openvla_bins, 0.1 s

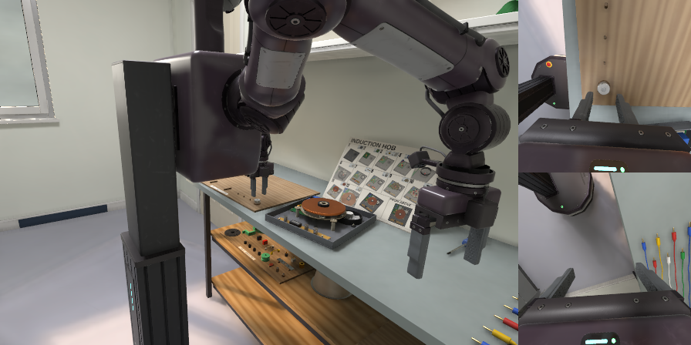R 290 139 466, -2 96 27, 94 -7 33, 110. L -1 81 1209, -2 96 27, 83 -14 55, 40. Base. Camera 466, 2 -96 -27

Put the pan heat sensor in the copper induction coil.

128 128 128 128 128 128 255 127 128 129 128 128 128 94 128 128 128
